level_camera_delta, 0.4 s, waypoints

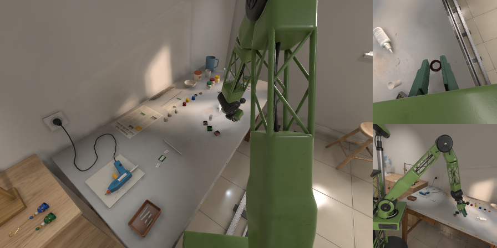R 301 626 744, 39 82 41, 73 0 -69, 25. Base. Head 5 42. Camera 1463, 0 67 74, 100 0 0

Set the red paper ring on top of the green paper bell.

R438431498499495498497 B500500500 E501500
